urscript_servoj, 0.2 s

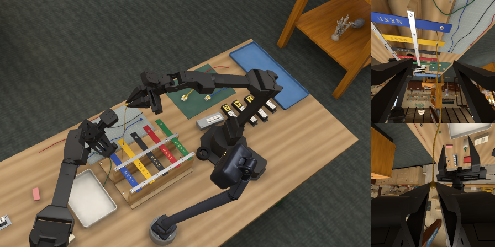R joints 53 -19 100 -1 41 -7, 322 -129 1171, 52 67 -53, -83 55 -12, 11. L joints 55 22 65 27 64 -48, 319 -39 1035, -6 -62 -78, 99 -11 1, 66. Camera -257 546 2343, 27 -52 -81, -76 -63 15
servoj([0.9194, -0.3249, 1.7371, -0.0124, 0.7143, -0.1226]) # right
rq_move(214) # right
servoj([0.9537, 0.3911, 1.1397, 0.4707, 1.1193, -0.8354]) # left
rq_move(0) # left

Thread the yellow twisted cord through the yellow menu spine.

servoj([0.9194, -0.3212, 1.7607, -0.0163, 0.7045, -0.1211]) # right
rq_move(221) # right
